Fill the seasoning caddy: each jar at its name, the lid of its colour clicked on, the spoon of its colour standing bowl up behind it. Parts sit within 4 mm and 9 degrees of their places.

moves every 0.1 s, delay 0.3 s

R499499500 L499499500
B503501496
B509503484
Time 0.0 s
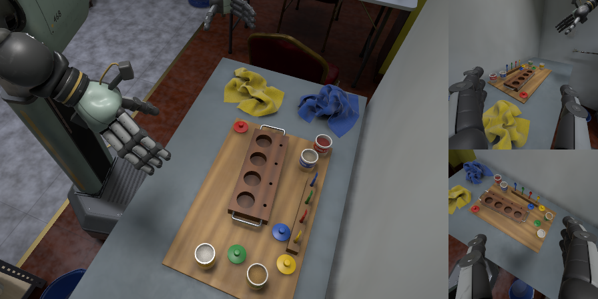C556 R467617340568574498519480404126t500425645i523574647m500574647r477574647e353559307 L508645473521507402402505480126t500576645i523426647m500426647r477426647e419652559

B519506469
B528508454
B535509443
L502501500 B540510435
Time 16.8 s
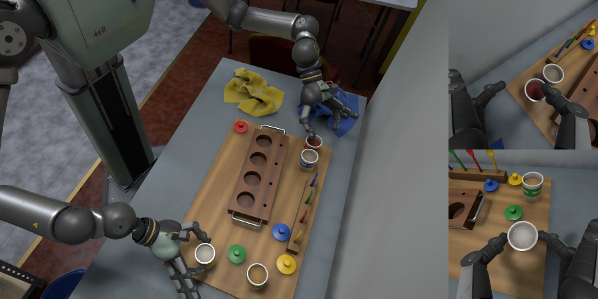C556 R490692305574567490487500401048t500466645i523603629m500531647r477603629e363653329 L579683395529567432408500461061t500541645i523399631m500462647r477399631e513656500

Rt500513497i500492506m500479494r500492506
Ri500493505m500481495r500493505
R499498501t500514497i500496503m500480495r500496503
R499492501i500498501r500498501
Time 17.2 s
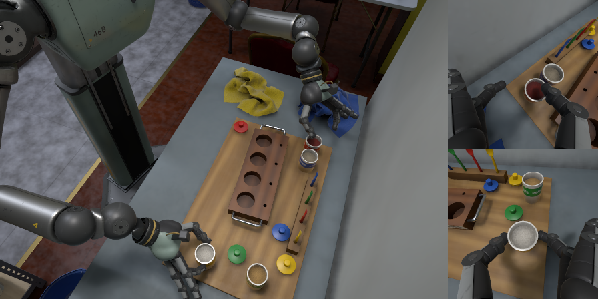C556 R490692305574567490487500401045t500467645i523595635m500529646r477595635e362653329 L579683395529567432408500461061t500541645i523399631m500462647r477399631e513656500

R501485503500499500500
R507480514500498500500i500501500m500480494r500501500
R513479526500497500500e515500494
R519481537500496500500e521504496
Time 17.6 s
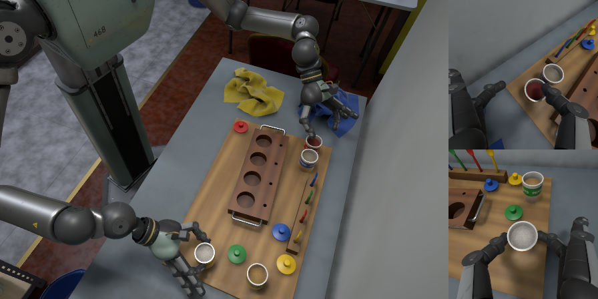C556 R490690306574567491487501401044t500468645i523588641m500529646r477588641e363653328 L579683395529567432408500461061t500541645i523399631m500462647r477399631e513656500

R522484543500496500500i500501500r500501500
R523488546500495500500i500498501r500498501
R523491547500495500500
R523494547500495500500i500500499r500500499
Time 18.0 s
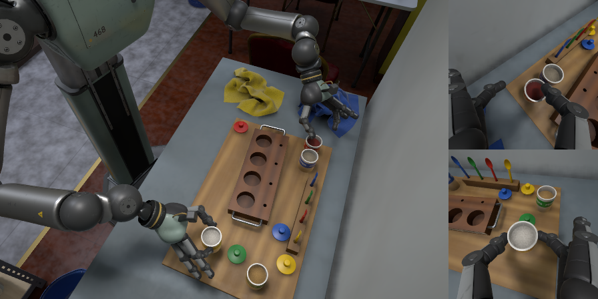C556 R498682320574567494492500400044t500468645i523589640m500529646r477589640e371654326 L579683395529567432408500461061t500541645i523399631m500462647r477399631e513656500

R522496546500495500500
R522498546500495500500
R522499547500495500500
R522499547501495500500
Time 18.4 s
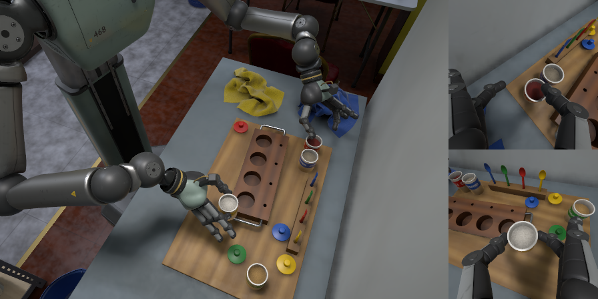C556 R507679338574567499499500400044t500468645i523583644m500529646r477583644e384660330 L579683395529567432408500461061t500541645i523399631m500462647r477399631e513656500

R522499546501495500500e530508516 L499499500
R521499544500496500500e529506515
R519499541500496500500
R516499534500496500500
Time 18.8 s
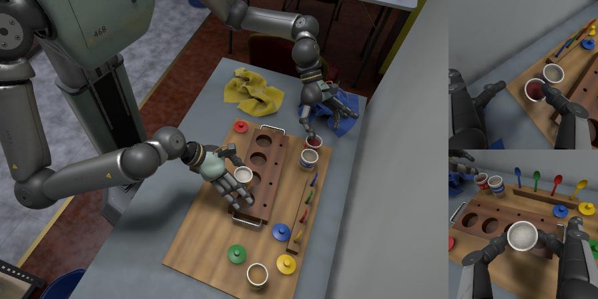C556 R518679361574567505507500400044t500468645i523584643m500529646r477584643e398665338 L579683395529567432408500461061t500541645i523399631m500462647r477399631e513656500

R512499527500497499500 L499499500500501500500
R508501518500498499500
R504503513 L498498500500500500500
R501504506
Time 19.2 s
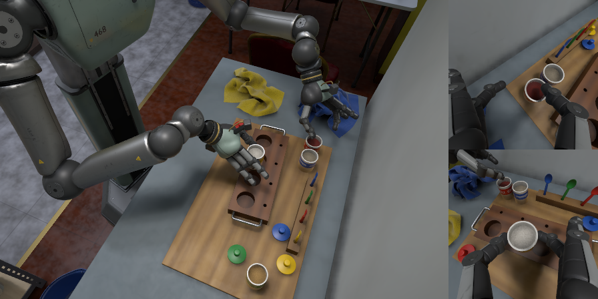C556 R526679376574567509512500401044t500468645i523584643m500529646r477584643e407667344 L579683395529567432408500461061t500541645i523399631m500462647r477399631e513656500

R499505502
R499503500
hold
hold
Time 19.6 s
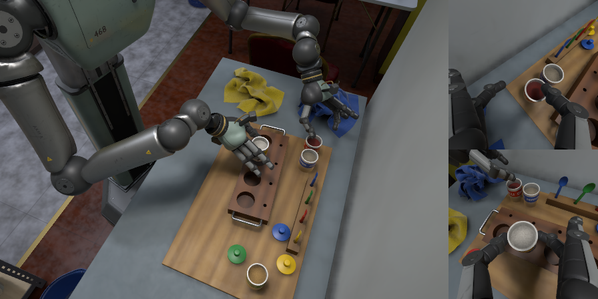C556 R528681379574567510513500401044t500468645i523584643m500529646r477584643e408667345 L579683395529567432408500461061t500541645i523399631m500462647r477399631e513656500

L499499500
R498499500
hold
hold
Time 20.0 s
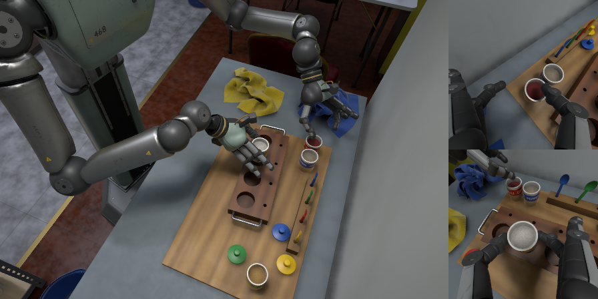C556 R528682380574567510513500401044t500468645i523584643m500529646r477584643e408667345 L579683395529567432408500461061t500541645i523399631m500462647r477399631e513656500

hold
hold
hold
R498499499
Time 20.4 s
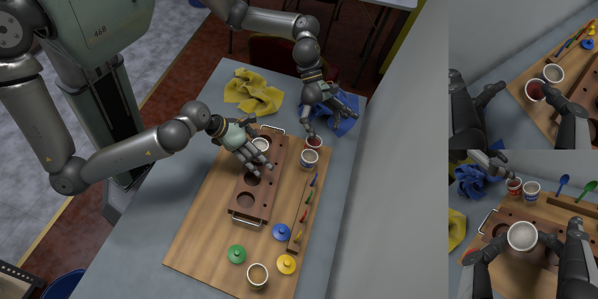C556 R528682380574567510513500401044t500468645i523584643m500529646r477584643e407667345 L579683395529567432408500461061t500541645i523399631m500462647r477399631e513656500

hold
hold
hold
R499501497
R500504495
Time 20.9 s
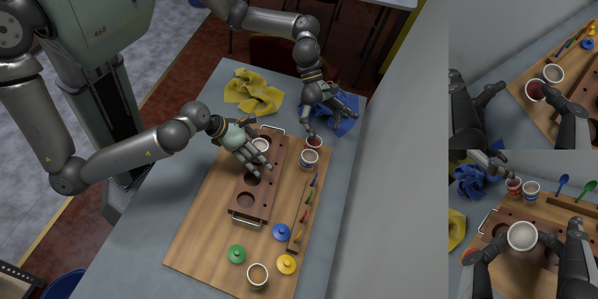C556 R528682379574567510513500401044t500468645i523584643m500529646r477584643e407667345 L579683395529567432408500461061t500541645i523399631m500462647r477399631e513656500

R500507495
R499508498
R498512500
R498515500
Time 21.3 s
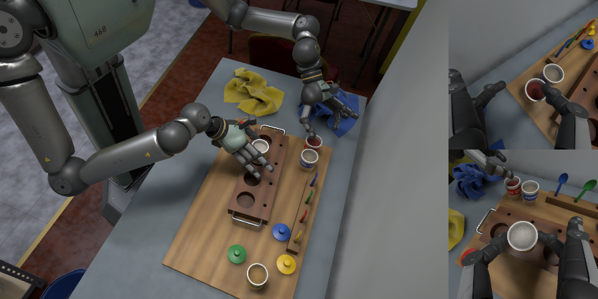C556 R528683378574567510513500401044t500468645i523584643m500529646r477584643e406667345 L579683395529567432408500461061t500541645i523399631m500462647r477399631e513656500

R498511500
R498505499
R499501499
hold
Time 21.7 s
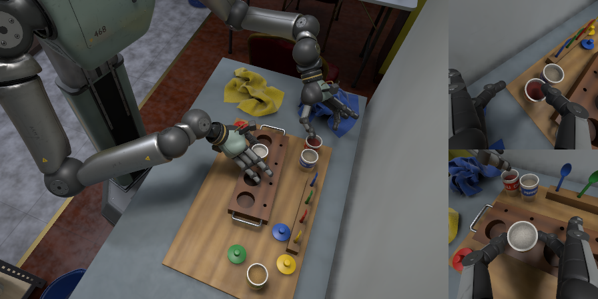C556 R528689378574567510513500401044t500468645i523584643m500529646r477584643e404668344 L579683395529567432408500461061t500541645i523399631m500462647r477399631e513656500

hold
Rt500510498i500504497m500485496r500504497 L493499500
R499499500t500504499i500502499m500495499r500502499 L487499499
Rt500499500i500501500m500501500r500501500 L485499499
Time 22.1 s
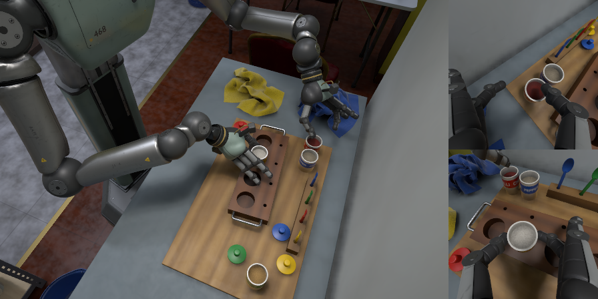C556 R528690378574567510513500401044t500468645i523584643m500529646r477584643e403668344 L579683395529567432408500461061t500541645i523399631m500462647r477399631e513656500

L485499500
Rt500499500m500501500 L488499500
L491498500
Rt500497500i500503498m500504500r500503498 L495499500
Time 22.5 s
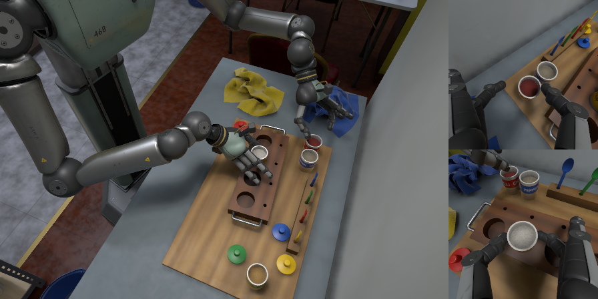C556 R528690378574567510513500401048t500466645i523584643m500531646r477584643e404668344 L573683395529567432408500461061t500541645i523399631m500462647r477399631e511658501

Rt500497500m500505500 L497499500
Rt500497500m500503500
Rt500499500i500507495r500507495
Ri500511492r500511492
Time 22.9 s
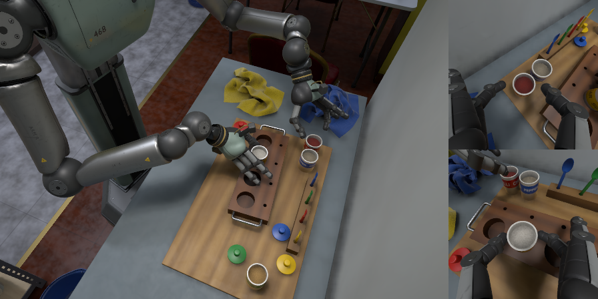C556 R528690378574567510513500401053t500464645i523586642m500534646r477586642e404668344 L571683395529567432408500461061t500541645i523399631m500462647r477399631e510658502

Ri500511492r500511492
Ri500510492r500510492
Ri500507494r500507494
hold
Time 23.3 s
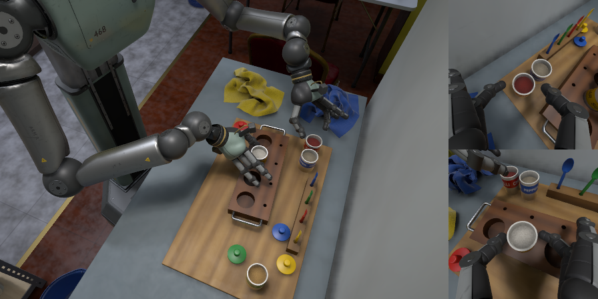C556 R528690378574567510513500401054t500463645i523595636m500535646r477595636e404668344 L571683395529567432408500461061t500541645i523399631m500462647r477399631e510658502

hold
Ri500502499r500502499 L498499499
hold
hold
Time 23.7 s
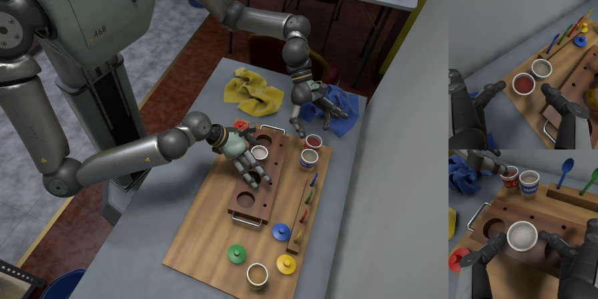C556 R528690378574567510513500401054t500463645i523601630m500535646r477601630e404668344 L571683395529567432408500461061t500541645i523399631m500462647r477399631e510658502

hold
L499503498
L499509495
L499515493
L500518493t500498500m500502500
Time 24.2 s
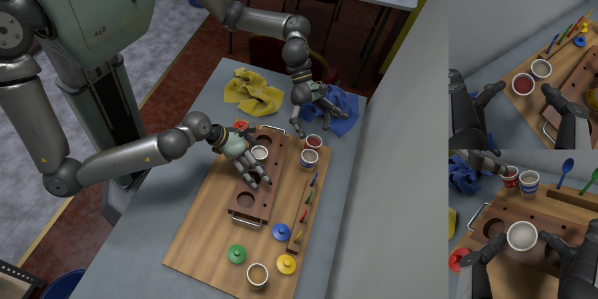C556 R528690378574567510513500401054t500463645i523603629m500535646r477603629e404668344 L571683394529567432408500461061t500541645i523399631m500462647r477399631e510659502

L501514494t500495500m500505500
L500510496t500492500
L499505498t500495500m500505500
L499502499t500495500m500505500
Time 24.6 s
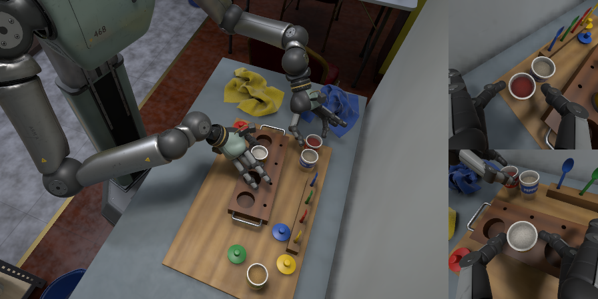C556 R528690378574567510513500401054t500463645i523603629m500535646r477603629e404668344 L572690391528568432408500461058t500539645i523399631m500463647r477399631e508661500

Lt500495500m500505500
Lt500498499i500499499m500503499r500499499
Lt500495499i500501500m500509498r500501500
Lt500490498i500503503m500516496r500503503
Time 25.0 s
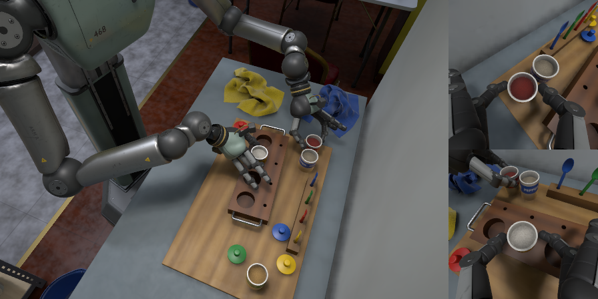C556 R528690378574567510513500401054t500463645i523603629m500535646r477603629e404668344 L572692391529567432408500461047t500533645i523399631m500468647r477399631e507661499

Lt500487497i500506505m500519495r500506505
Li500506505r500506505
R498498500e502498497 Lt500485497i500507505m500520495r500507505
R496491499e503497497 L499492501
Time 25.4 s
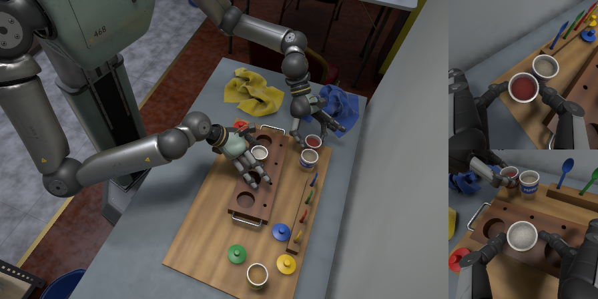C556 R528690378574567510513500401054t500463645i523603629m500535646r477603629e404668344 L572692390528567432408500461044t500532645i523404635m500471646r477403635e507661499

R495485497e504498498 L497484502500501500500i500504503r500504503
R493481486500502500500e502497496 L487475509500505500500i500504503r500504503
R492481471500504500500t500498500m500502500e498495491 L475472517501510500500
R492488457500506500500t500497500m500504500e493494487 L464477520501513500500t500487497i500501501m500521494r500501501
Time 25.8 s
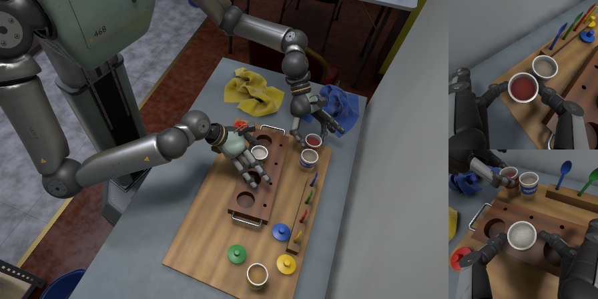C556 R527686377574567510513500401054t500463645i523603629m500535646r477603629e404667343 L571688391527567431407500463044t500531645i523410639m500470647r477410639e508660499

R493496449500508500500e489493484 L455484517500516500500
R494500444500509499500 L450491511500517501500
R495500445500508499500 L451496502500516501500e499493516
R495500444500508499500 L458499495500513500500e504491512
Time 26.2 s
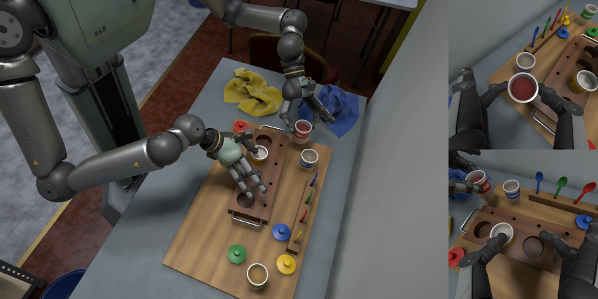C556 R524682360574567503504500400059t500461645i523603629m500537646r477603629e401665338 L557680398516568428402501479043t500531645i523412641m500470647r477412641e508657508

R495499443499509500500 L465500492500511500500e505495504
R494500445499509500500 L476501492500508501500
R494499444500509499500 L483503494500506501500
R494500445500508499500 L491505497
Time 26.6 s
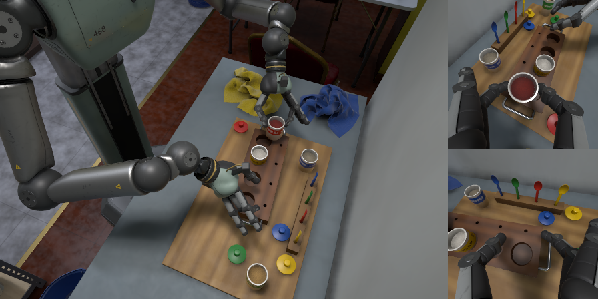C556 R522682333575566493490500400060t500460645i523603629m500538646r477603629e396661332 L538680397500568427400500500043t500531645i523412641m500470647r477412641e509654513

R495499447499508499500e496489488 L496505500
R495499451499508500500 L498503501
R495499458500507500500
R496500467500505499500
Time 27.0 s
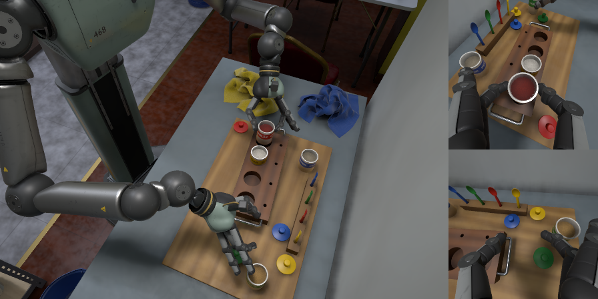C556 R521682312574565485480500402060t500460645i523603629m500538646r477603629e393657327 L535682396497568427400500504043t500531645i523412641m500470647r477412641e508655512

R497500476499504499500 L500499500
R498499484499503500500
R498499491 L499499501
R498499496500501500500
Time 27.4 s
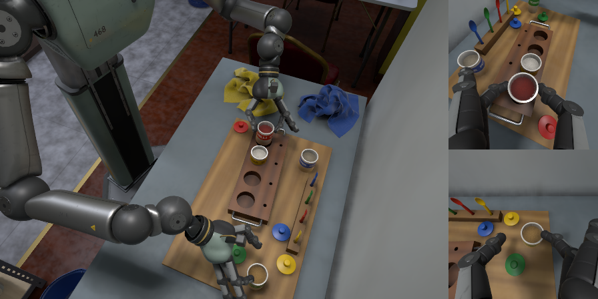C556 R519682296573565479472500404060t500460645i523603629m500538646r477603629e392655325 L535682395497568427400500504043t500531645i523412641m500470647r477412641e508655512

R499499499
R499499500
hold
hold
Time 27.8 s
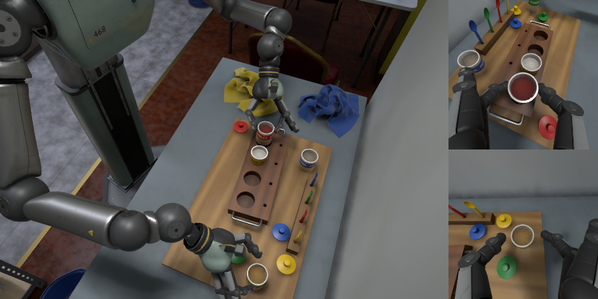C556 R519682294573565477470500405060t500460645i523603629m500538646r477603629e393654324 L535682396497568427400500504043t500531645i523412641m500470647r477412641e508655512

hold
hold
R500499501
hold
hold
R499499501
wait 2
L500502501
L500506501
L499508501
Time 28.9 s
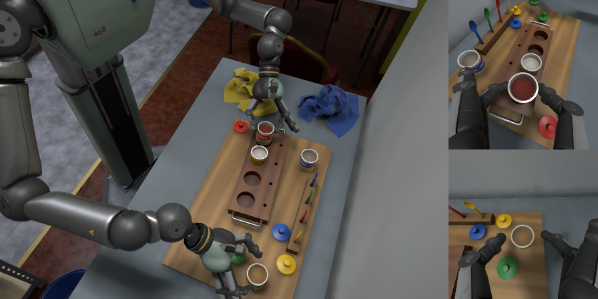C556 R519682294573565477470500405060t500460645i523603629m500538646r477603629e393655324 L535682396497568427400500504043t500531645i523412641m500470647r477412641e508655512

L499509501
L499511501
L499513501
L499510501
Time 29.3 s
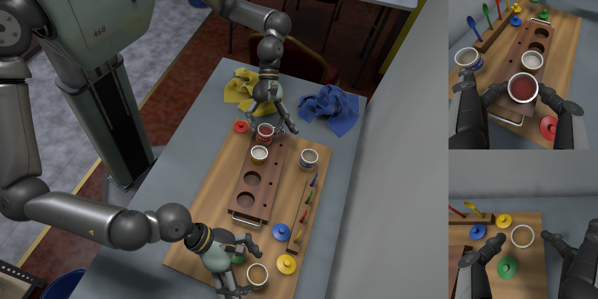C556 R519682294573565477470500405060t500460645i523603629m500538646r477603629e393655324 L535686396497568427400499504043t500531645i523412641m500470647r477412641e506656513

L499505501
hold
hold
R500503501 Lt500490498m500516496
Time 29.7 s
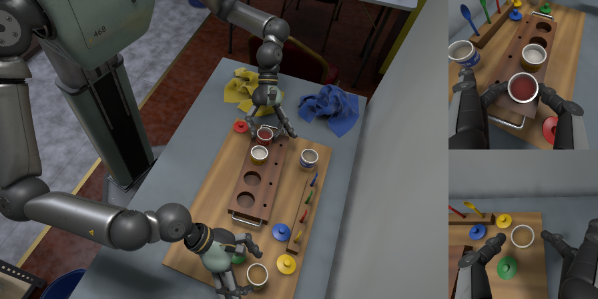C556 R519682294572565477470500405060t500460645i523603629m500538646r477603629e393655324 L535690396497568427400500504044t500531645i523412641m500470647r477412641e504657513

R501509502 Lt500497499i500499500m500506499r500499500
R502514502 Lt500501500m500499500
R503517500t500502500m500498500
R503514499t500505500m500495500 Lt500501500m500499500
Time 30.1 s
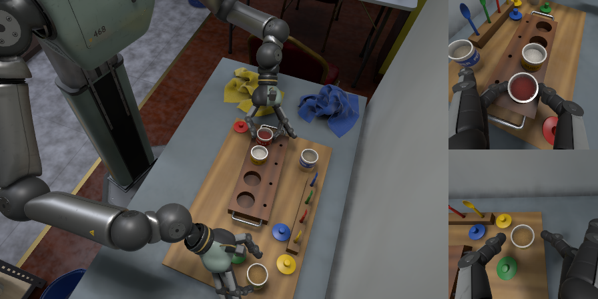C556 R520685294573565478470500405060t500460645i523603629m500538646r477603629e393655325 L535690396497568427400500504045t500532645i523413641m500469647r477413641e504657513

R503509500m500491500 Li500501501r500501501
R501505501t500505500m500495500 Lt500503500i500502502m500497500r500502502
R500501501t500505500m500495500 Lt500504500i500501501m500496500r500501501
Rt500505500m500500501 Lm500497500
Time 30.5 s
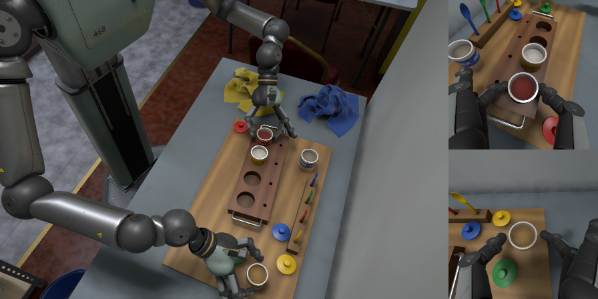C556 R521690294573565478470500405053t500463645i523603629m500534646r477603629e394656326 L535690396497568427400500504048t500533645i523412640m500468647r477412640e504657513

Rt500502500m500499500 Lt500502500i500494496m500499500r500494496
R499499500t500504499i500498501m500492498r500498501 Li500493495r500493495
Rt500509498i500495505m500484496r500495504 Li500488491r500488491
Rt500512497i500494505m500479494r500494505 Li500491493r500491493
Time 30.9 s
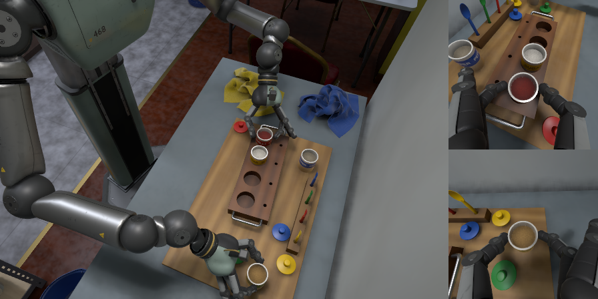C556 R522691294573565477470500405048t500467645i523603629m500532647r477603629e394657327 L535690396497568427400500504054t500536645i523411640m500465647r477411640e504657513

Rt500512497i500494505m500481495r500494505 Li500494496r500494496
R499498501t500514497i500494505m500480495r500494505 L499498501i500496496r500496496
R500491501i500494505r500493505 L499492502i500496496r500496496
R500483503i500493505r500493504e503495495 L501485503i500495496r500495496
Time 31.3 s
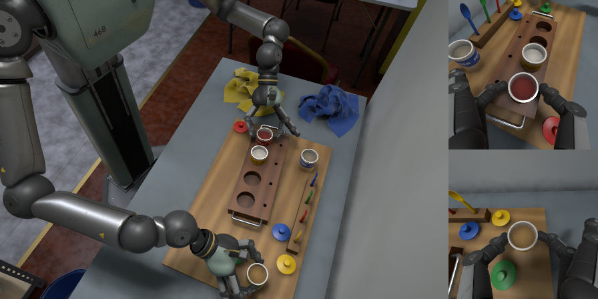C556 R522691294573565477470500405044t500468645i523597634m500529646r477597634e394657327 L535690396497568427400500504054t500536645i523402633m500465647r477402633e504657513

R500478518500497500500r500493504e502496496 L508481501499496499500
R499477535500494500500r500493504e501500500 L516482496499492499500t500502500m500499500
R500479547500493500500i500496502r500493504e502504504 L524489488499487500500t500504500m500497500
R500484552500492500500i500496502r500493504e503505506 L532496482499483500500
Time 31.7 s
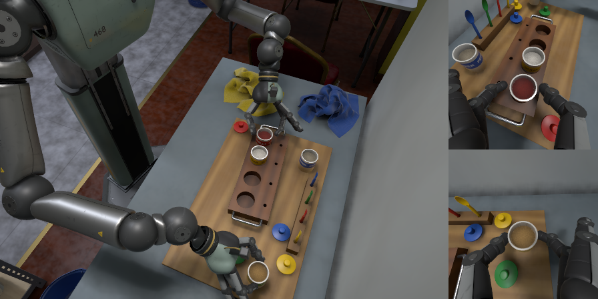C556 R522686297573565479472500404044t500468645i523590640m500530646r477589639e394655325 L537685396499568426400500501054t500536645i523397629m500465647r477397629e506656514

R500490554501492500500i500496502r500493503e504507508 L535500479499482499500
R500493556501492500500i500495502r500495503e504508510 L535501479499482499500
R500496556500492500500e505509511 L530500481499483499500m500499500
R499498556500491500500i500495502e506509512 L525500484499486499500
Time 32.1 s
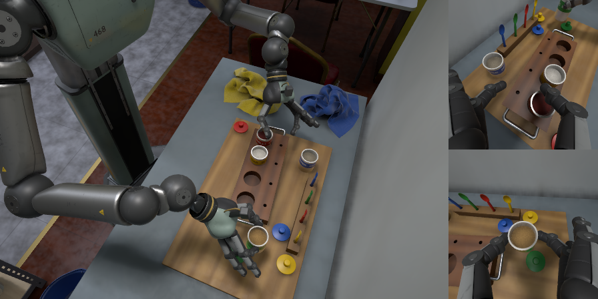C556 R522679321575565488484500401044t500468645i523585642m500530646r477580644e394658328 L552683388518567428403500476060t500540645i523397629m500462647r477397629e508658506

R499499555500491500500i500496502e507509512 L519500488499489499500
R500498553500492500500e508508512 L514499491499492499500
R500499545501494500500e508507511 L509500495500495500500
R499499538501494500500 L506499497500496500500
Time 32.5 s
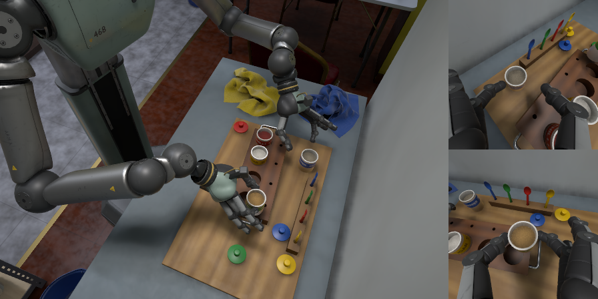C556 R522678343576565496495500400044t500468645i523580644m500530646r477578645e396662333 L562683382531566431409500459060t500540645i523397629m500462647r477397629e508661497

R499501528500495500500
R499503519500497500500 L500499499
R498504510
R498505504
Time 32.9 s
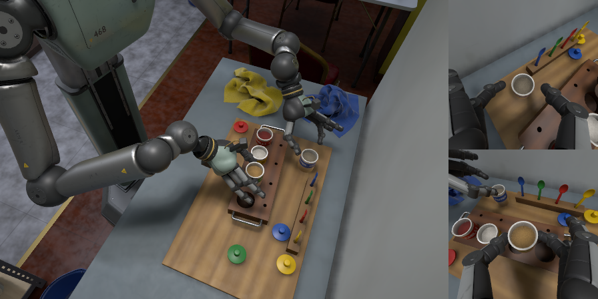C556 R522679359576565503504500400044t500468645i523578645m500530646r477578645e399665337 L565683380535565433411500454060t500540645i523397629m500462647r477397629e508662494

R499503501
R499501500
R499500500
hold
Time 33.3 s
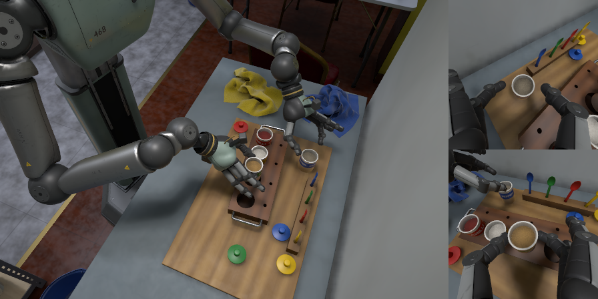C556 R522681362576565503504500400044t500468645i523578645m500530646r477578645e398665339 L565683380535565433411500454060t500540645i523397629m500462647r477397629e508662494

hold
hold
R500502499
R500506498
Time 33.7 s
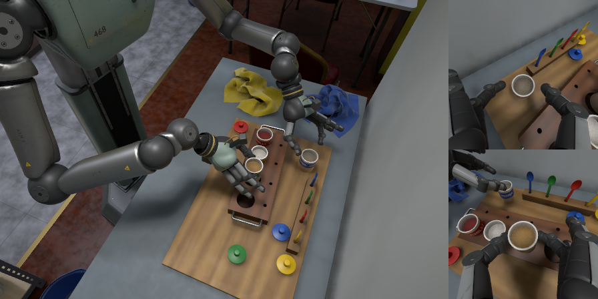C556 R522681362576565504505500400044t500468645i523578645m500530646r477578645e398665339 L565683380535565433411500454060t500540645i523397629m500462647r477397629e508662494

R499508498
R499509499
R499511500
R498513500
